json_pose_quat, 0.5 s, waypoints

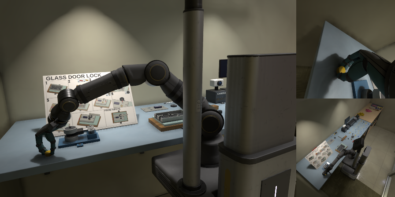R 255 561 15, 0 -1 -100, 64 77 -1, 19, tips 13 20 105, 20 51 106, 6 51 106. Base. Camera -505 493 339, 89 -40 -21, -41 -91 -4
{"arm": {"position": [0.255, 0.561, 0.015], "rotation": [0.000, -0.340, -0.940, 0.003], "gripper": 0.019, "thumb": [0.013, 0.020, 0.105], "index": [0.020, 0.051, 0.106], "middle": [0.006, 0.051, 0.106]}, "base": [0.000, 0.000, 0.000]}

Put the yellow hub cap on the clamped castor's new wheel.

{"arm": {"position": [0.255, 0.561, 0.035], "gripper": 0.003, "thumb": [0.014, 0.034, 0.102], "index": [0.020, 0.047, 0.104], "middle": [0.006, 0.045, 0.103]}}
